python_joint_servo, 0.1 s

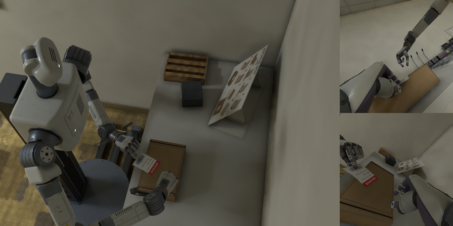R joints 33 41 -49 95 94 -52 -56, 501 -88 147, 5 30 -95, 17 94 31, 7, tips 15 31 125, 15 62 125, 6 43 74, -10 40 66, -21 39 60. L joints -22 26 -45 98 36 40 -31, 332 28 79, 78 -41 -47, -41 23 -88, 0, tips 15 -36 125, 16 -56 127, 6 -43 74, -10 -40 66, -21 -39 60. Torso joints 770. Camera 686 -720 1793, -13 51 -85, 98 20 -3
right.servo_j([0.585, 0.713, -0.864, 1.655, 1.634, -0.899, -0.981])
right.gripper.move(0.007)
right.move_thumb(0.015, 0.031, 0.125)
right.move_index(0.015, 0.062, 0.125)
right.move_middle(0.006, 0.043, 0.074)
right.move_ring(-0.010, 0.040, 0.066)
right.move_little(-0.021, 0.039, 0.060)
left.servo_j([-0.389, 0.448, -0.786, 1.710, 0.621, 0.705, -0.550])
left.gripper.move(0.000)
left.move_thumb(0.015, -0.036, 0.125)
left.move_index(0.016, -0.056, 0.127)
left.move_middle(0.006, -0.043, 0.074)
left.move_ring(-0.010, -0.040, 0.066)
left.move_little(-0.021, -0.039, 0.060)
torso.move(0.770)

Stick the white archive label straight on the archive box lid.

right.servo_j([0.585, 0.712, -0.863, 1.652, 1.635, -0.900, -0.982])
right.move_little(-0.021, 0.039, 0.059)
left.servo_j([-0.387, 0.447, -0.785, 1.708, 0.621, 0.703, -0.550])
left.move_thumb(0.015, -0.042, 0.124)
left.move_index(0.017, -0.049, 0.125)
left.move_little(-0.021, -0.039, 0.059)
